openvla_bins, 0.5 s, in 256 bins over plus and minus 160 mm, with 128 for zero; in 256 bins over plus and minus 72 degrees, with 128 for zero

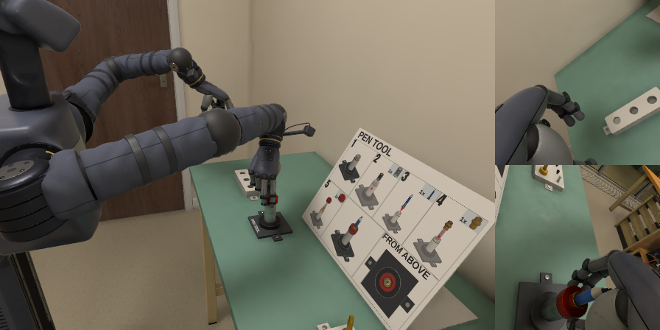R 61 88 918, -1 91 42, -23 41 -88, 29, tips 7 26 123, 26 70 125, 6 69 125, -10 43 55, -22 42 51. L -98 -144 1112, -1 90 43, -95 13 -28, 50, tips 15 -14 124, 24 -79 126, 6 -79 125, -10 -40 66, -21 -39 59. Base. Camera 564, 1 -90 -43

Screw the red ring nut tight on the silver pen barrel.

128 120 124 128 128 128 112 119 105 132 130 144 131 128 142 131 128 128 130 128 127 129 128 128 128 128 128 128 134 128 128 128 128 128 128 128 128 128 128 128 128 128 128 128 128 128 128
